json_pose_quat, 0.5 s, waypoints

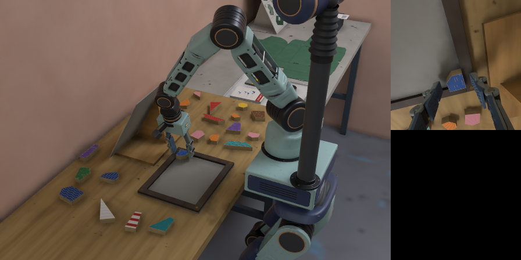R 395 32 40, -1 -31 -95, 100 0 -1, 58. Base. Camera -345 1352 1086, 39 -75 -54, -89 -46 -1
{"arm": {"position": [0.395, 0.032, 0.040], "rotation": [0.109, 0.698, 0.698, -0.113], "gripper": 0.058}, "base": [0.000, 0.000, 0.000]}

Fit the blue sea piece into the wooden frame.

{"arm": {"position": [0.391, 0.079, 0.079], "rotation": [0.103, 0.647, 0.750, -0.093]}}
